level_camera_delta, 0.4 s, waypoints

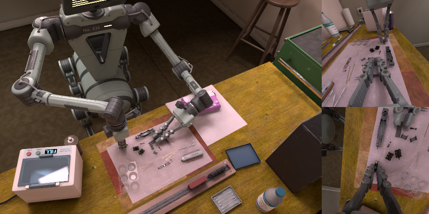R -89 891 460, 5 100 2, 49 0 -87, 8. L 53 897 499, -75 38 -54, -59 0 81, 11. Camera 916, 6 81 59, 100 -7 0

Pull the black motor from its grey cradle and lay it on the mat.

R500501500500500500513 L500500500500500499515
